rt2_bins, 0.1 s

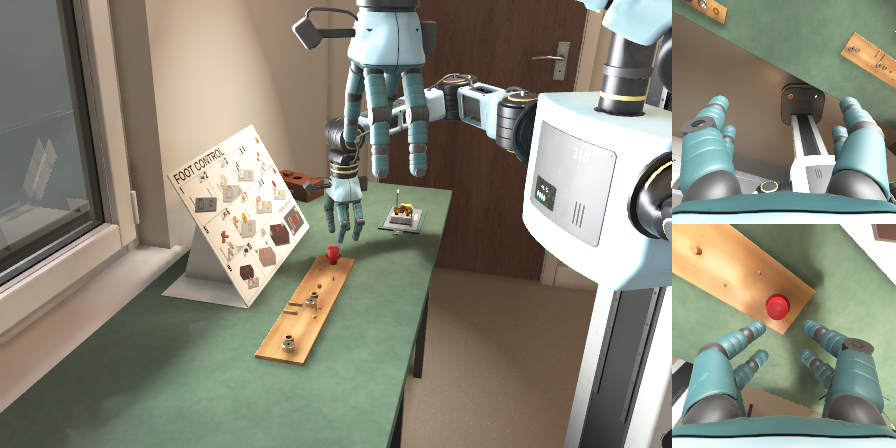R 371 -422 83, -2 -1 -100, 14 -99 0, 37, tips 19 -26 131, 19 27 131, -19 27 131, -19 -27 131. L 469 187 452, 0 0 -100, 0 -100 0, 112, tips 19 66 131, 19 -66 131, -19 -66 131, -19 66 131. Base. Camera 636 766 617, -19 -90 -39, -98 20 2

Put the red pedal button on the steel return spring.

0 128 129 127 128 127 127 171 128 128 128 128 128 128 128 128 128 128 128 128 128 128 128 128 128 128 0 128 128 128 128 128 128 128 128 128 128 128 128 128 128 128
